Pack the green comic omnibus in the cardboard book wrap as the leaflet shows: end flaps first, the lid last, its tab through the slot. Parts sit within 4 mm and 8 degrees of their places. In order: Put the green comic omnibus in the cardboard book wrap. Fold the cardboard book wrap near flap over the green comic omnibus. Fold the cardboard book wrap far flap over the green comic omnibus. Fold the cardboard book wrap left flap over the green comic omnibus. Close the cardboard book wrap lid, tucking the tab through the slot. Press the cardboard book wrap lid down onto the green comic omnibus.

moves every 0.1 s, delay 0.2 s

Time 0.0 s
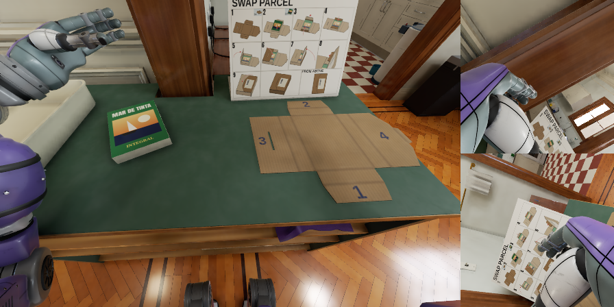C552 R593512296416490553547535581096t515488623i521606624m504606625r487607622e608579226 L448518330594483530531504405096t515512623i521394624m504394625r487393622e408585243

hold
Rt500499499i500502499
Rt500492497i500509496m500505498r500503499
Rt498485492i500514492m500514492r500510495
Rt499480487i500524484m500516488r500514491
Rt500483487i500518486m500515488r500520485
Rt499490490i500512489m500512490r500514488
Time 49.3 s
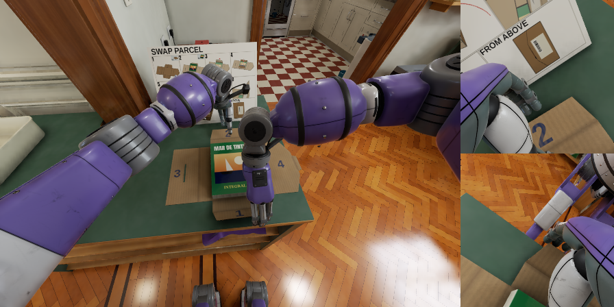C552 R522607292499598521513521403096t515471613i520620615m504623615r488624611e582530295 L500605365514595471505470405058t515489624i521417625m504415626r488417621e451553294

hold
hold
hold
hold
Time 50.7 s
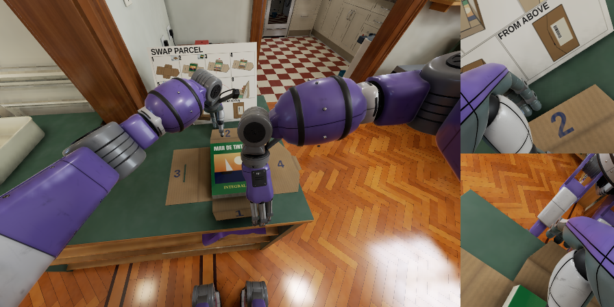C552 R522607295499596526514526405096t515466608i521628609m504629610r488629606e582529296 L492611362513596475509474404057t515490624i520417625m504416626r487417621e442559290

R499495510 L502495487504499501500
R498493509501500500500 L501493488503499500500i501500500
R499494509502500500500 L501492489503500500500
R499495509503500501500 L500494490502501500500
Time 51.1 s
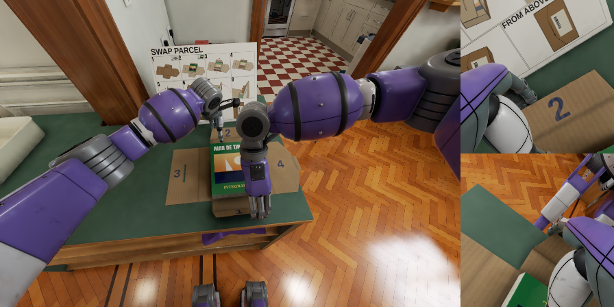C552 R521605299499596528514528405096t515465607i522630608m504629610r488630605e581528296 L493609357512597481512480403058t515490624i521417625m504416626r487417621e436562288

R499495509505500501500i499498501 L500496490501502499500
R499495509506500501500 L500498491500503499500
R499496507506500501500 L500499492500503499500
R499498505i498497502 Li499501500
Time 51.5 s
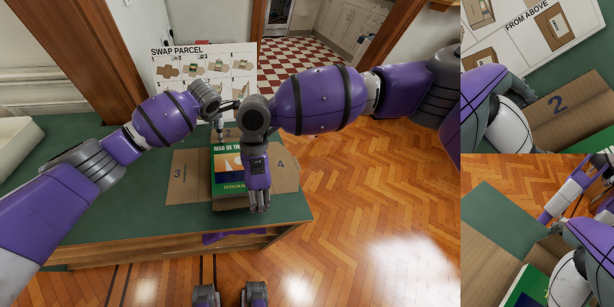C552 R521603303498594533514533407096t515465607i522630607m504630609r488630605e581526296 L493607353513598483509482402058t515490624i522416625m504416626r487416621e432563286

L500500498i499502500m500501499
Ri499496502m499498500
hold
Ri499496502 Lm500501500
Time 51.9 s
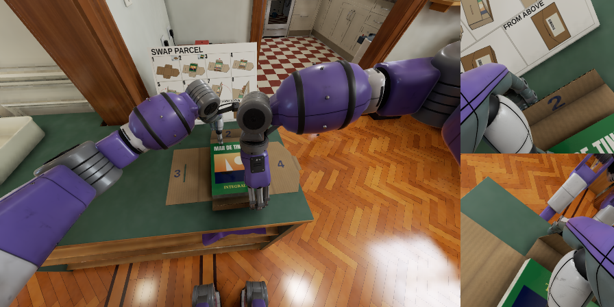C552 R520602304497593536514536408096t515465607i521630607m504630609r488630605e582526296 L493607352513598483508482402058t515490624i521417625m504416625r487416621e431564286

Ri499497502
L500500500499500500500t500503500i500498500m500498500r500497500
Ri499497503 L500500501496500499500t500509500i500491500m500491500r500491500
R500500500501500501500i500497503 L500501501493500499500t500514500i500484500m500483500r500486500
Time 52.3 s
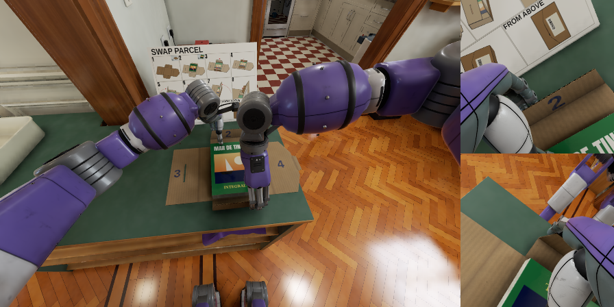C552 R520602304497593536514536408096t515465607i521629607m504629609r488630605e582526296 L493607352513598483508482402059t515490624i521416625m504416625r487416621e431563286

R501500500501500502500m500499501 L501504500493500499500t500513500i500484500m500484500r500488500
R501500501501500502500 L501506498494501499500i500492500m500492500r500492500
R500500501502500502500 L500507496496501499500m500499500
R500500500 L499506495498501499500e496500499
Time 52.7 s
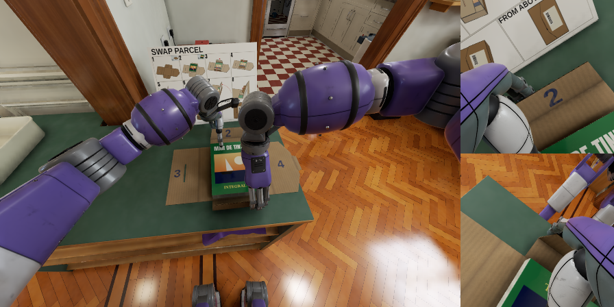C552 R521602304496593537514537408096t515465607i520629608m504629609r488630605e583526295 L493608351514595474507472404091t515505624i521397625m504399625r487401622e434563287

Rm501500500 L500503494i500502500
R500500501 L501499494
R500498502502500501500 L501495493501501499500i500502500
R500496504503501501500 L500491492501501498500
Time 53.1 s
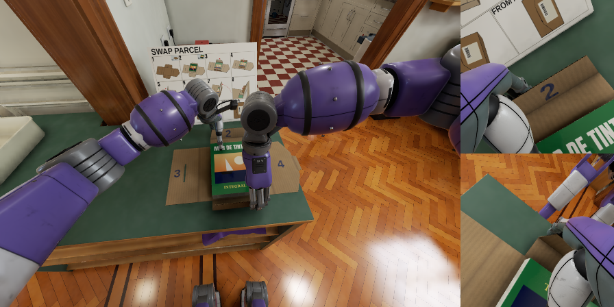C552 R521602304495592538513538409096t515465607i521628609m504629609r488630605e584526295 L493609349515595472506471405090t515506624i521400625m504400625r487400622e432563286

R500494507503501501500 L499489492502501497500i501502500
R499493509503500500500i501497501 L499490491502502496500
R499493511503501500500 L499491490502502495500m500502500
R500494511504501500500m499499500 L499491488502502494500i500503501m500503500
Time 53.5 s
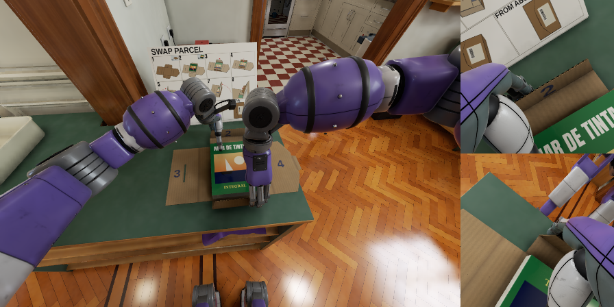C552 R521599307494591541512542410096t515465607i521629608m504630609r488630605e584524294 L493605345518595474503473404092t515506624i521399625m504399625r487400622e428563284

R500495511504501501500m499499501e499494500 L499492487502502494500i500504501
R500496510504501501500 L499494488501502495500m501504500
R500498506 L499497493
Ri500498502 Li499502501m500504501
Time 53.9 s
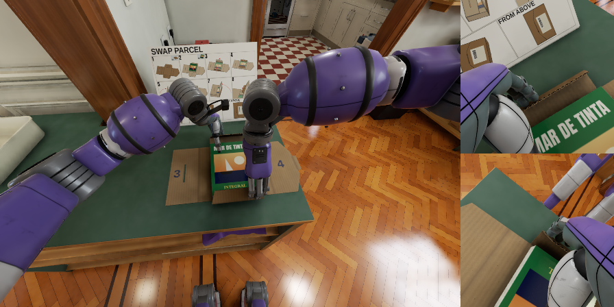C552 R520596311494589546510546412096t515465607i521628608m504630609r488630605e584521294 L493602341525594477498476403090t515505624i522402625m504399625r487400622e422565281

hold
R500501501 Li499501500
Rm500498501 Li499500500
Li500499499
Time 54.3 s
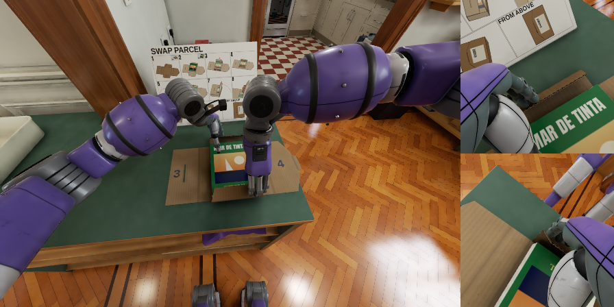C552 R520596311494589546510546412096t515465607i521628608m504630609r488630605e584521294 L493601340526594476498476403089t515505624i521403626m504401625r487400622e422565280

Ri500499501 L501500502i500498500m500503500
L502500511499499503500
L504501520497498505500
L505508524497497507500
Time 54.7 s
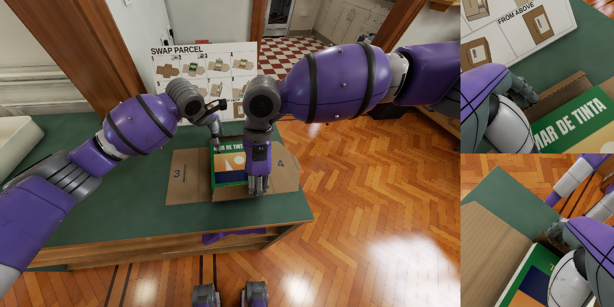C552 R520596312494589546510546412096t515465607i521628609m504629609r488630605e584521294 L493601341525594476498476403089t515506624i520401626m504401625r487400622e422565281

L505515522497497507500
L504521512498498506500
L504522501499499504500m500499500
L503515493500499502500m500498500e501504497
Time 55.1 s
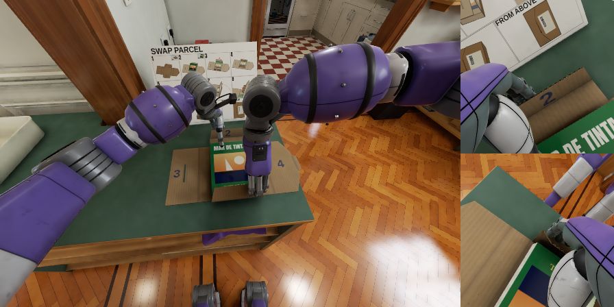C552 R520596312494589546510546412096t515465607i521628609m504629609r488630605e584521294 L495606350516595472504471404088t515506624i520401626m504403625r487400622e433562287

L501505491i501500500
L501498493m500498500
Ri501499500 L501496495
L501493496i500502500
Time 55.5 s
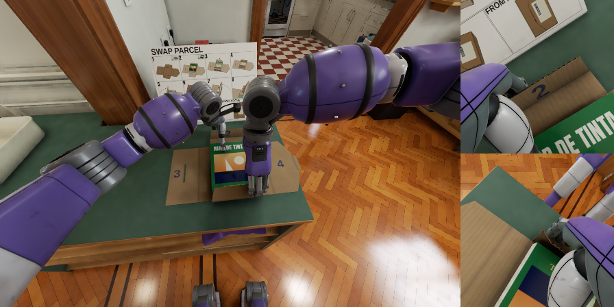C552 R520597312494589546510546412096t515465607i521628609m504629609r488630605e584522294 L495610347515595473506472404091t515506624i521399625m504399625r487400622e433564286

L501491495i500503500m500502500
L501489494i500504500m500503500
L502489493m500504500r501502500
Ri500500501 L502489491i500505501
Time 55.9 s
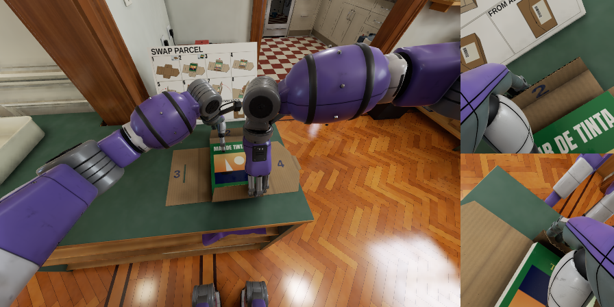C552 R520596312494589546510546412096t515465607i521628608m504629609r488630605e584522294 L495607346515595473506472404092t515505624i521398625m504398625r487399621e432563286

L502490490m500505501
L502492489i500505501
L502494490i500504501m500505501
L501497493
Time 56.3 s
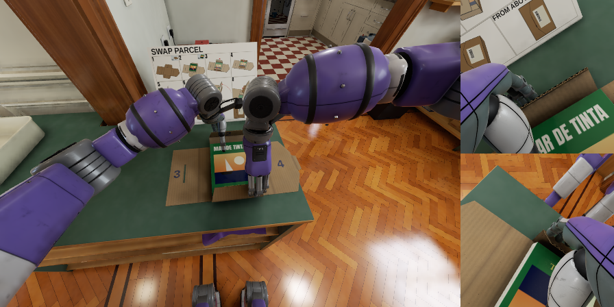C552 R520596312494589546510546412096t515465607i521629608m504629609r488630605e584522294 L496603342515595473506472404090t515505624i521401625m504400625r488401621e430563286

Li500503501r500499500
Li500502501
hold
Li500501501
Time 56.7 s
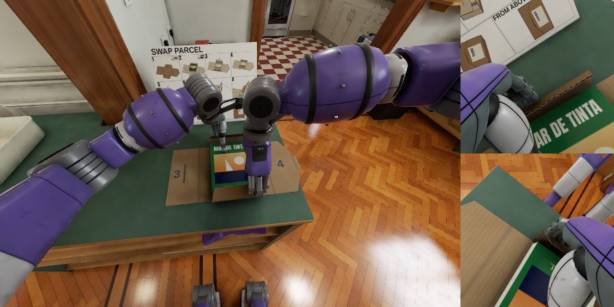C552 R520596312494589546510546412096t515465607i521629608m504629609r488630605e584522294 L496602340515595473506472404088t515505624i521402625m504401626r488401621e430563285

R501497500502501500500i499499500 L498500498500501495500
R502493500502503500500 L496499495501501490500
R502492503500504500500 L494499492502502488500i500501500m501502500
R501494506497504500500i500499500 L495500491503502489500
R501499510496503501500i501500500 L496500493502502492500m500502500
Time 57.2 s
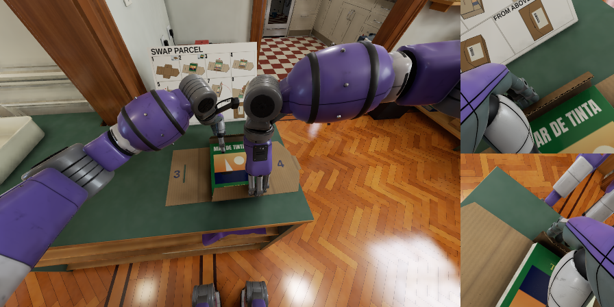C552 R521595312495588547508547412096t515465607i521628608m504629609r488630605e585520294 L495602339523594474502472404089t515506624i521402626m504401626r488400621e424565282

R500503512496502501500 L498500494501502495500i500500499
R501505513497502501500 L498500494500501497500i500499499
R500505512498502501500 L498501493500501498500
R500504508499501501500 Li500498500
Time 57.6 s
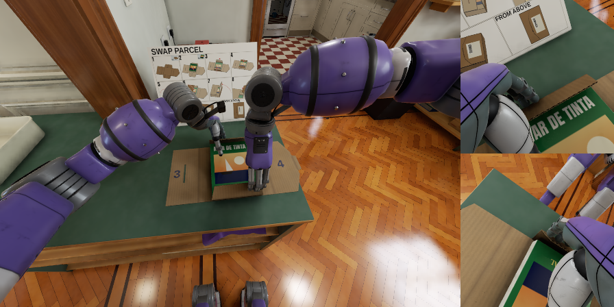C552 R521594316496591542504542409096t515465607i521628608m504629609r488630605e584522294 L494601337532592476496476403089t515506624i521403626m504400625r488400621e419568278

Lm499503500
L500500500499500499500
hold
Rm501499501 Lm499503500
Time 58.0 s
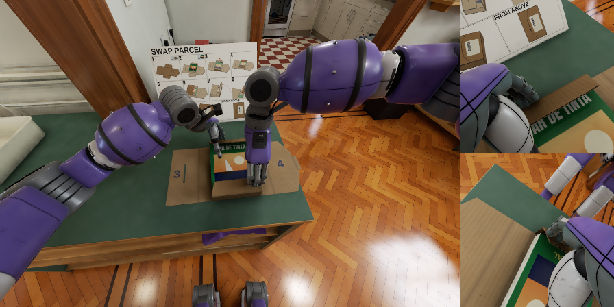C552 R521596318496591540502540409096t515465607i521628608m504629609r488630605e584523294 L494601335533591476495476403090t515506624i521401625m505401625r488400621e418568277

R500501501500500499500 L500501499
R497506507496497497500 L499501498502499495500e491502493
R492511513492493494500 L498501496504498489500
R491516514488492494500m500498501 L497501496503498490500
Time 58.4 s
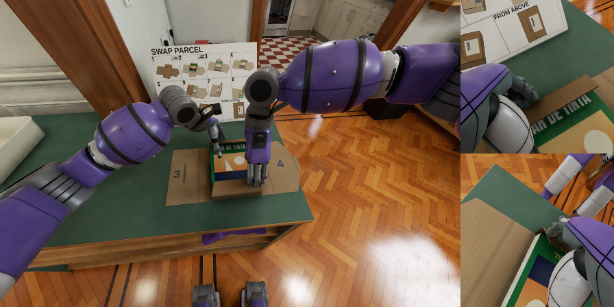C552 R521596318496592540503540408096t515465607i521628608m504629609r488630605e582523295 L494601335534591476495476403090t515506624i521401625m504401625r488400621e417568276

R493519512486493495500 L498500498500499494500
R496518508486496497500 L500500500r499501500
R498516505487499498500 L500500502m500501501
R499513502490500498500 L500500503499500499500
